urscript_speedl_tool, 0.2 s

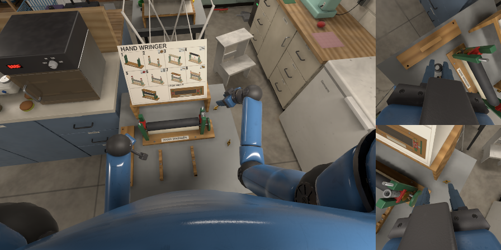R 183 725 542, -35 81 48, 70 -11 70, 49. L -277 720 275, -24 91 33, 59 -13 80, 21. Base. Head -7 62. Camera 930, 0 88 47, 100 0 0

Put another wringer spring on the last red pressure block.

speedl(in_tool([0.000, 0.000, 0.000, 0.00, 0.00, 0.00]), a=5) # right
rq_move(123) # right
speedl(in_tool([0.118, 0.200, -0.085, -0.35, 0.02, 0.75]), a=5) # left
rq_move(209) # left
set_base([0.000, 0.000, 0.00])
set_head([0.00, 0.00])
